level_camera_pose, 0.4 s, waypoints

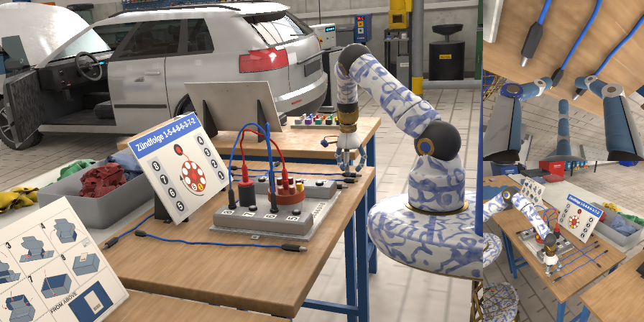R 338 627 1795, 2 100 7, 38 -8 92, 42, tips 0 -29 146, 25 14 146, -25 15 146. Base. Camera 1496, -3 30 95, 100 9 0
R585657699502600507538492592042t500500500i500500500m500500500 B500500500

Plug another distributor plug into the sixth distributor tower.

R585658699502600508538492592041t500497500i496498501m503498500
